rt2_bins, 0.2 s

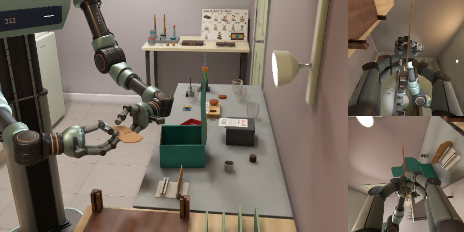R 618 -18 1032, 28 96 -9, 0 -10 -100, 0, tips 0 -9 144, 12 5 146, -12 6 146. L 572 33 1028, 26 -97 2, 0 2 100, 23, tips 0 21 145, 12 -19 147, -12 -19 147. Base. Camera 1463 -556 1521, -68 62 -40, 68 74 -1

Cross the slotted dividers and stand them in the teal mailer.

0 128 128 128 128 128 128 255 128 128 128 128 128 128 128 128 128 128 128 128 128 128 128 202 128 128 128 128 128 128 128 128 128 128 128 128
